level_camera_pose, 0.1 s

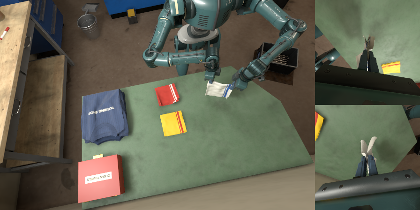R 246 830 489, 19 98 -7, 37 0 93, 8. L 361 845 450, -17 98 7, -36 0 -93, 4. Base. Camera 1843, -7 92 38, 100 8 0
R561708372519598493537500593008 L590711362483598507464500407004 B500500500

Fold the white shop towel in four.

R562707372519598493536500593006 L590711362483598507464501407006
